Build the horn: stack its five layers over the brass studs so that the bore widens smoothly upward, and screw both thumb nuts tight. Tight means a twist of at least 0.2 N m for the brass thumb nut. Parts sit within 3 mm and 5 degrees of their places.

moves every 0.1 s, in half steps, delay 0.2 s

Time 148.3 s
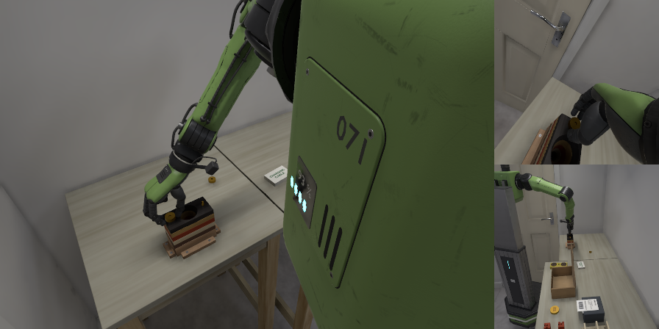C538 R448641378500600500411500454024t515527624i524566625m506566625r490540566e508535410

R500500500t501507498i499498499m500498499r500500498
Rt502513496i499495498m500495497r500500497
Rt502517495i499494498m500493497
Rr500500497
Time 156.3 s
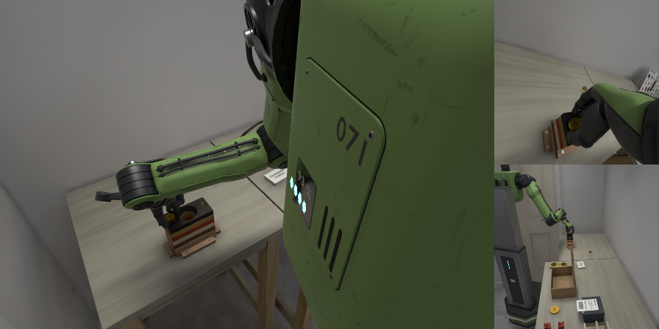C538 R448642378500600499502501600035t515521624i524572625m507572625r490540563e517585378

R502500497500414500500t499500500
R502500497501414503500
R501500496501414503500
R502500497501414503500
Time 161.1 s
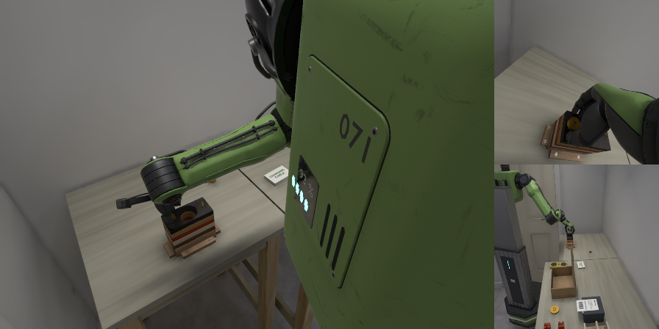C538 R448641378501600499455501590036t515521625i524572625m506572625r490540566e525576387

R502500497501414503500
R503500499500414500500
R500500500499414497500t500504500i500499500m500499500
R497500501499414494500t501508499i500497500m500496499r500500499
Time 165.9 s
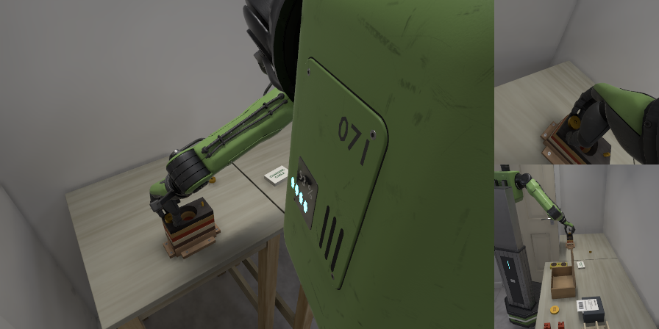C538 R449642378500600500419500558036t515521624i524572625m506572625r490540566e527562398

R499500502499414494500t501508499i499496500m500497500r500500498
R497500501498414496500t500503500i500499500m500499500r500501500
R497500501498414499500t500509498i499496499m500496499r500500498
R501498503498424503500t500499500i500499500m501500500r500500501
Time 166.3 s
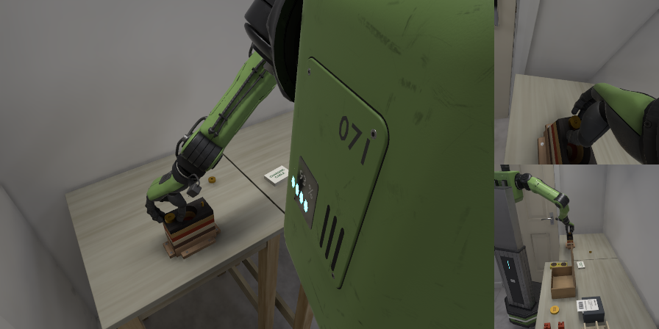C538 R449642378503600501400503495029t516526624i523570625m506570625r490540565e515541408

R502498501497444508500t500504500i500497500m500498500r500500499
R502498501497466508500t500508498i500496499m500496499r500500497
R503500499499484504500t501515496i499492498m500492498r500500497
Rt501514496r500500497
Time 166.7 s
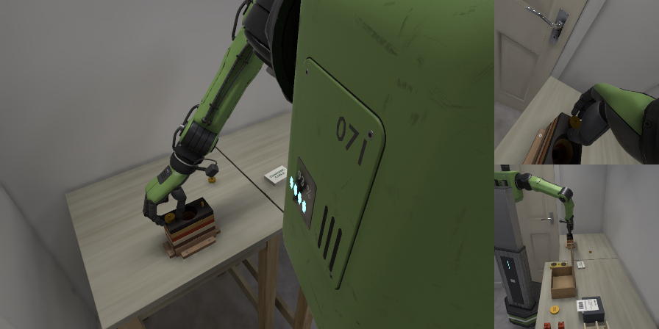C538 R449642378498600500412499453022t516529623i523566625m506567624r490540564e510536410

Rt501513497i499492499m500495499r500500497
Rm500495499
Rt502514496i499492498m500494498r500501497
Rt502516495i499491497r500501497
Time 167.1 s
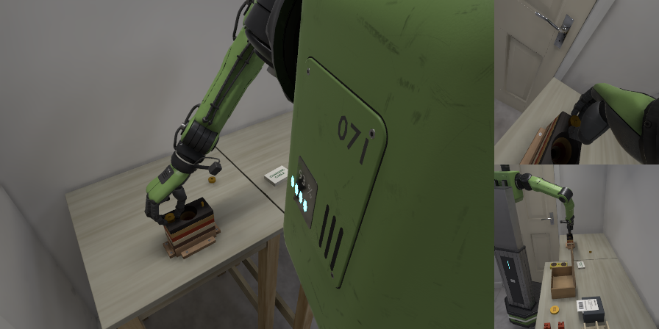C538 R449642378498600500413498451018t515531623i523564625m506564624r490540560e510536410

R498500499499508497500m500494498
R498500499499522494500
R497500498502540494500i499492498r500501499
R497500498503560495500
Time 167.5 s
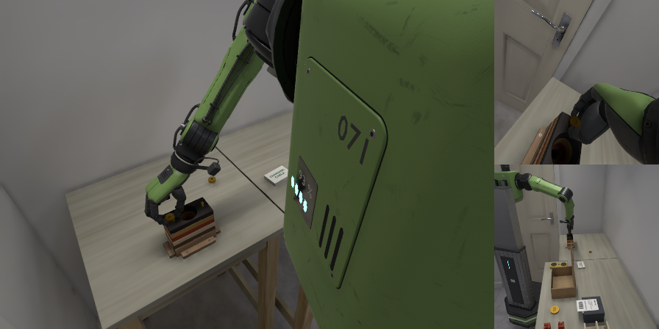C538 R449642378500600500409500458017t515531623i523564625m507563624r490541557e510536409

R498500499502572497500
R500500500500576500500
R500500500501576503500
R501500498499576504500
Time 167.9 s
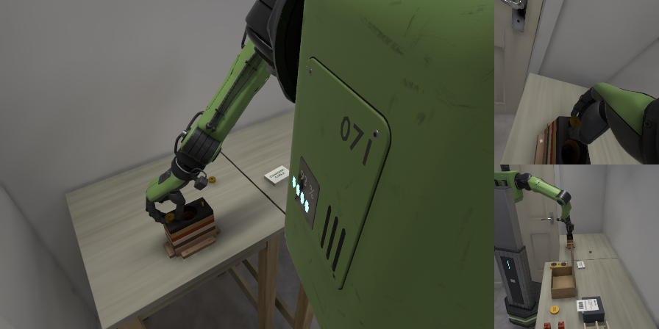C538 R449642378502600500400502507017t515531624i523563625m507563624r490542556e517544407

R499502497501576503500
R498502499502574501500
R498500499500574500500
R497500501498574499500t504517495m499494498r500501499
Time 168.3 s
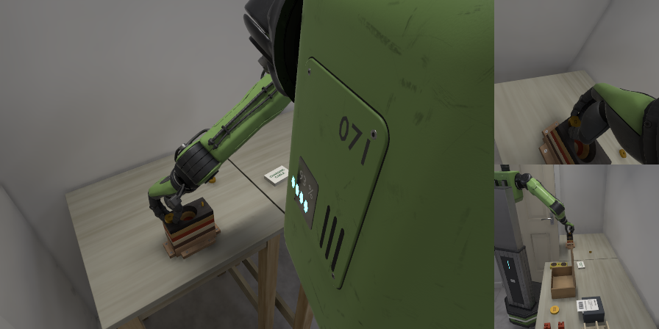C538 R449642378500600500420500560017t514531623i523564625m507563624r490542556e527562398

R497500501498574499500
R497500501499574497500
R498500503499574497500
R498500503501574498500
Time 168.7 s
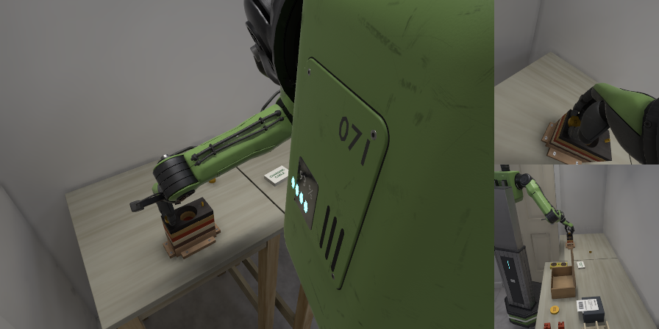C538 R449642377500600498465502594017t515531624i523564625m506563624r490543555e524578385

R498500503503566499500
R498500503504552501500
R498500503503532499500t502508498i500496499m500497499
R499500504503514499500t501500500i501500500m500499500
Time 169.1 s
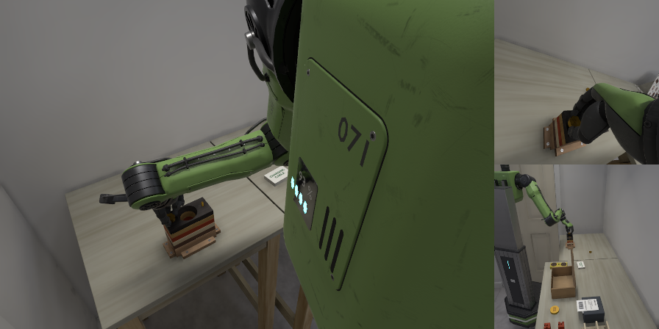C538 R448642377500600499514501599017t515531624i523564625m506563624r490543555e515587376

R499500504501506498500t500499500i500502500m500501500
Rt500498500i499503500m500503500
R499502502500502500500t500498500i499504500m500505500
Rt501494500i500506500m500506500r500499503
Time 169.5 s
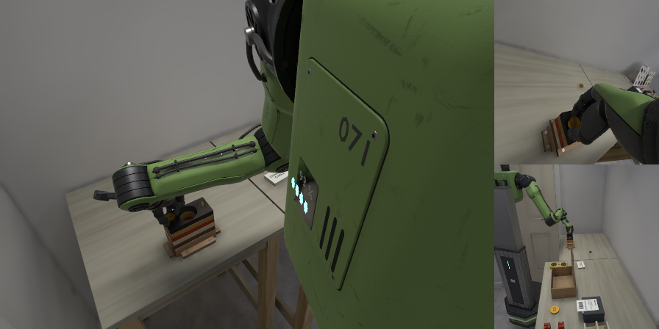C538 R448642378501600500521500598022t514528624i523566625m506564624r490543555e513588374

R500500500499490502500t501493500m500505501r500499505
R500498500497470501500t500495500m500504501r500499505
R502498501496446499500t500498500r500499505
R503500499497422501500i500501500r500499505
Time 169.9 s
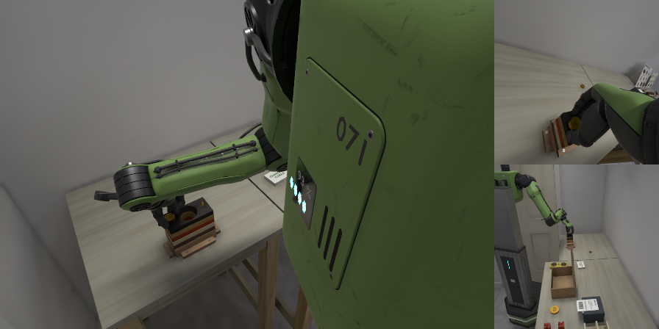C538 R448642378500600499511501599035t515521624i523571625m506571625r490542560e516587376

R502500497499408502500r500499504
R502500494499404502500r500499503
R502502494501404503500
R502502497501404503500
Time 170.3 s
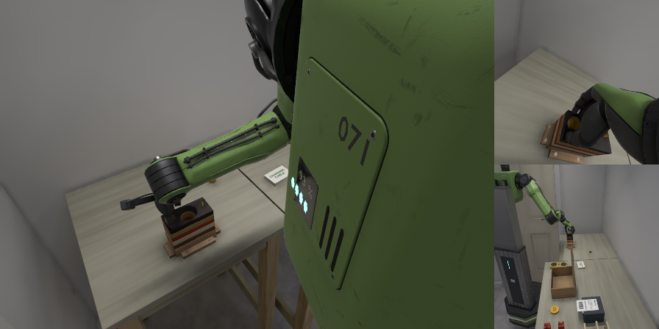C538 R448642378501600499448501586036t515521624i523572625m506572625r490541565e526574389

R501500498500402500500t500502500m500499500
R500500500499402497500t501508499i500497500m500496499r500500499
R497500501501404496500t500502500i500499500m500499500r499500500
R497500501498404496500t500508499i500496500m500496499r500500498
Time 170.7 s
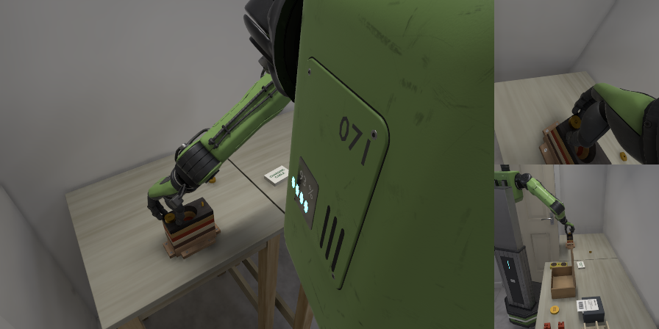C538 R449642377501600500404501528032t515523624i523572625m506571625r490540566e522551404

R499498502498414499500t499499500i500501500m500501500r500500501
R499498502498436503500t500504500i500498500m500498500r501500500
R501500503497460505500t500500501i500498500r500500501
R503500502498482503500t500502501i500490501m500491501
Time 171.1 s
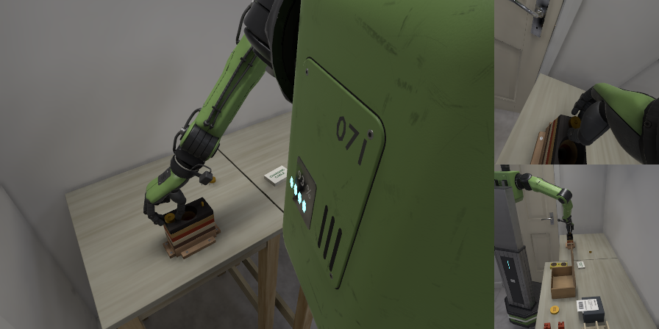C538 R448642377501600501406502467027t515527624i523570625m506569625r490540566e511537409

Rt500503499i500499500m500499500
R500500500500500500500t501513496i499495498m500494498r500500497
Rt501517495i499494497m500493497
Rt500512497i500495499m500494498r500500497
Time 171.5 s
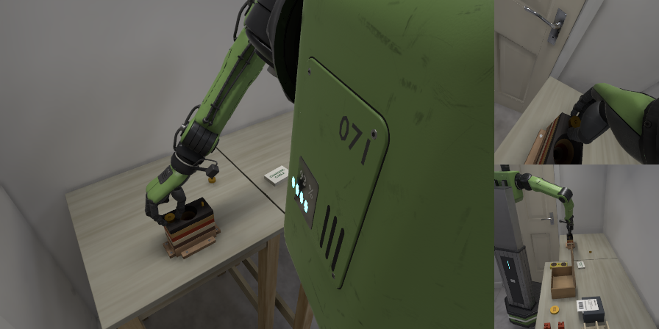C538 R449642378500600500409500459020t516530624i523565625m506565625r490540565e510536409

Rr500500497
R498500499500504500500t500516495i499493498m500492497
R498500496501512498500t501518494i499492497r500500497
R498500496499524497500t501519494m500491497r500501497
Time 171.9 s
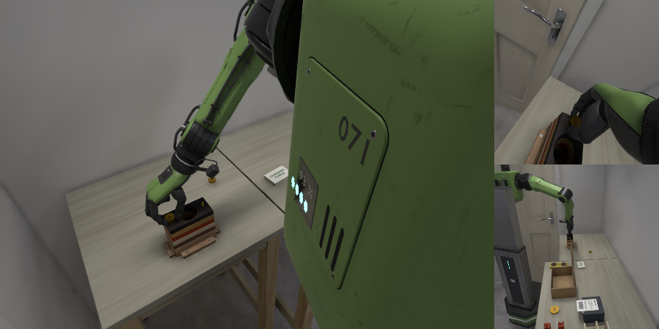C538 R449642378500600500408500460017t516531624i524564625m506564625r490540561e511537409

R497500498501536496500t502522493i499491498m500490496
R497498498502542497500t503525490i498491497m499488495r500501498
R497500498503542499500t504528489i498490497m499487494r500501498
R498500499502538501500
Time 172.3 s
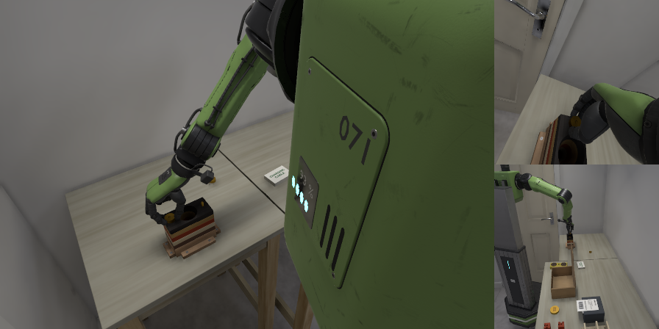C538 R449642377502600500401502483016t514531624i524562624m506564625r490541558e513539409

R497498501500530500500r500501499
R497500501500518500500t505528489r500501499
R498500499500508500500t504521493i499493498m500490497
hold
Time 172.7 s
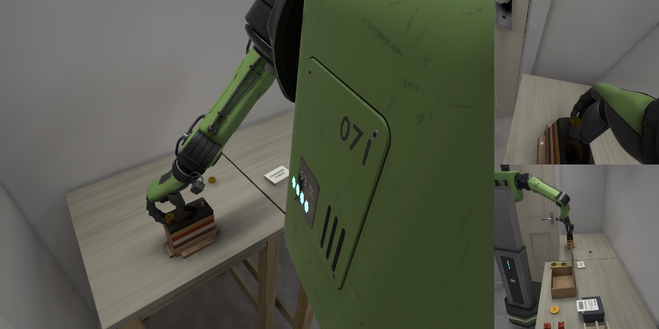C538 R448642378502600500400502506016t514532624i524562624m506564624r490543556e518544407

R498500499t504524491i498492497m499489496
Rt504527489i498490496m499487494
R498500499500504500500
R497500501499514502500t504528489
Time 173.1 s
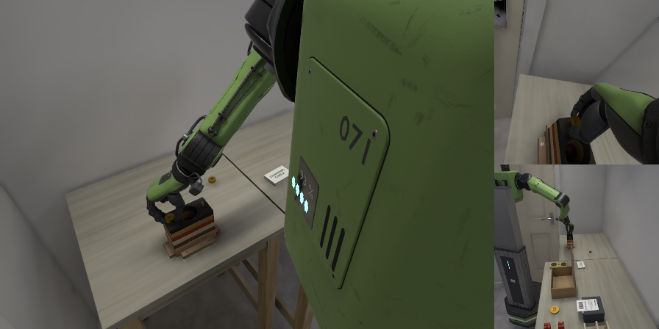C538 R449642377502600500400502507016t515531624i523562624m506564625r490543556e518544407

R496500499501528503500
R497500501501538503500
R497500501501544503500
R497500501501548503500
